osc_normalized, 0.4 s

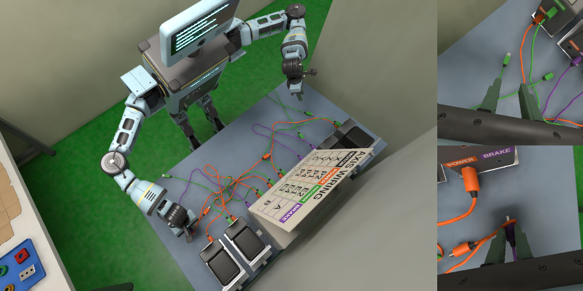R 577 -459 51, 19 -1 -98, 3 -100 1, 16. L 448 378 172, 34 24 -91, 58 -82 0, 31. Base. Camera 808 -385 1198, -37 23 -90, 64 77 -7

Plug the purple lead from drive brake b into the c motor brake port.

[-0.048, 0.000, 0.069, -0.008, 0.033, 0.003, 0.84, 0.000, 0.000, 0.000, 0.000, 0.000, 0.000, 0.43, 0.000, 0.000, 0.000]
